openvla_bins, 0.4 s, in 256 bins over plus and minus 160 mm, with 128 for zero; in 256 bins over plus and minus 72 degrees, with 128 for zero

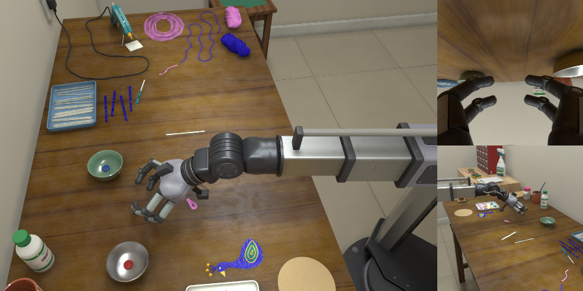R -179 119 826, -79 40 46, 1 76 -64, 46, tips 18 -31 131, 18 31 131, -18 31 131, -18 -31 131. Camera 1521, 1 -64 -77

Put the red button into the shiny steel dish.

done
